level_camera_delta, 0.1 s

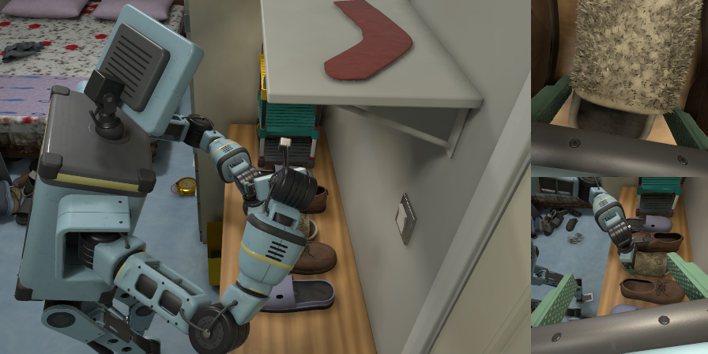R 48 706 831, -17 58 80, 95 -12 28, 110. L 51 1131 1085, 29 96 -3, -4 -1 -100, 109. Base. Camera 1152, 3 64 77, 100 -5 0

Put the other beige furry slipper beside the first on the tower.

R500500500 L500500501500500500460 B500500500
